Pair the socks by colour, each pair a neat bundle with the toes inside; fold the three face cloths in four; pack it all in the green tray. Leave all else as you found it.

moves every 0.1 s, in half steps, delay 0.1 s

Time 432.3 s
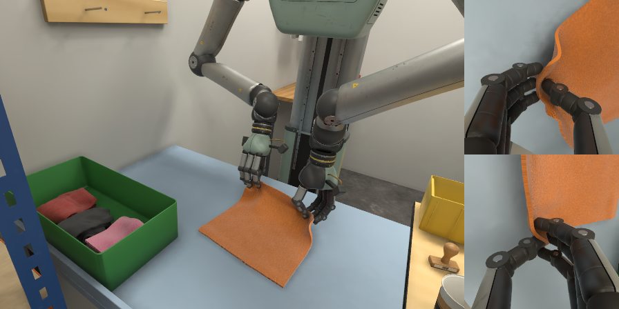C526 R521613430488593464440464428000t500496642i523500644m500511648r477499644e476540517 L558614398496600494402495480004t500509643i523492645m500487646r477492645e603503354

hold
hold
hold
R499492498 L499492498500496500500
R495486496 L497486495500492500500
R491478493 L493480492500486500500
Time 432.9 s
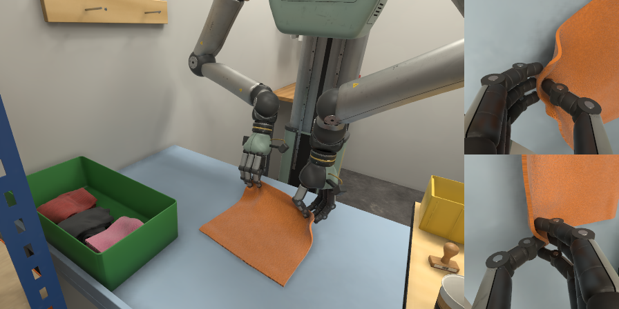C526 R521612430488593464440464428000t500496642i523500644m500511648r477499644e476540516 L558613398496600494403495478004t500509643i523492645m500487646r477492645e603503354

R491474489498500501500 L489476490500482500500
R489472486 L489474486501480502500
R488472484498502504500 L488474484501480502500t500489495
R485474483 L488478484501478502500
R485478483 L485482483501478502500
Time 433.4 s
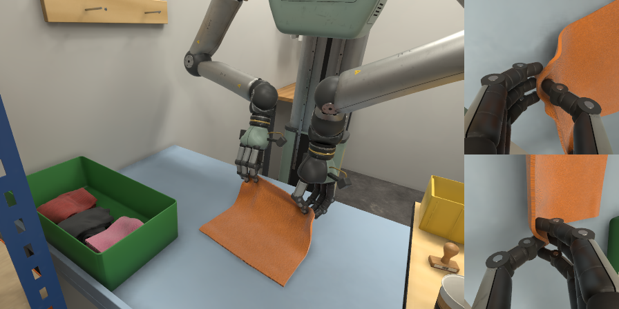C526 R518605426486592463440462429000t500496642i523500644m500512648r477499644e472539512 L555607394496600494408494462003t500509643i523492645m500488646r477492645e604500352

R484486481499500503500 L485488483501476502500i500505498
R484490481 L485492483501474502500
R483492480497500502500 L486496480501470502500
R486494480497502502500 L485496479501470502500
R483494480 L485496479501470502500
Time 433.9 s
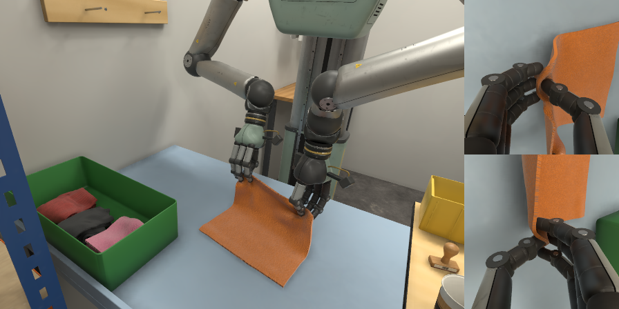C526 R513602421484591462440460430000t500496642i523500644m500512648r477499644e472539511 L550605389496600494420494440003t500508643i523493645m500487646r477493645e604499352

R481492476499502503500 L482496478501470502500
R482494478 L483496480501470502500
R481496476497500502500 L483496480501470502500e493496500
R483498480 L486498480501470502500
R482498478499502503500 L486498480501470502500
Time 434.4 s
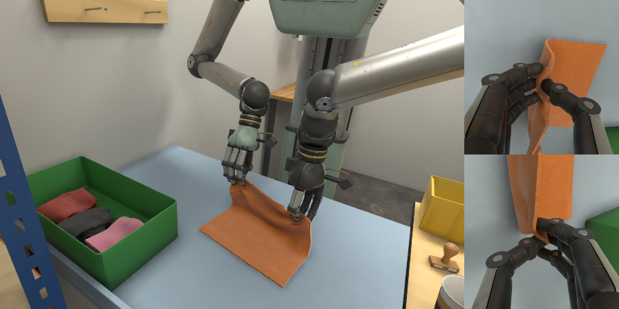C526 R508601414482590461440458431000t500496642i523500644m500512648r477499644e475541512 L545604383496600495440494420003t500508643i523493645m500488646r477493645e604499352

R482500478 L487502482501472502500
R483504475503500501500 L486504480500474500500
R484510477504500502500 L487508482500474500500
R481512476504500502500 L487510482501474502500
R480516477503500501500 L488514484501474502500
